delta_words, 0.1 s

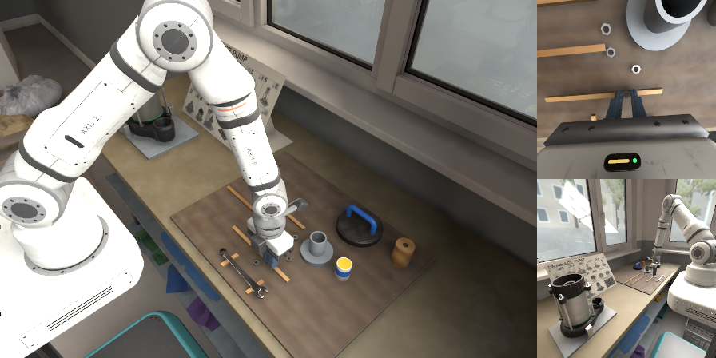R -1 779 546, 1 100 1, 65 0 -76, 15. Base. Camera 809, 0 68 73, 100 1 0

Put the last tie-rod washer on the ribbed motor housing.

R down 2 close 3 B500500500
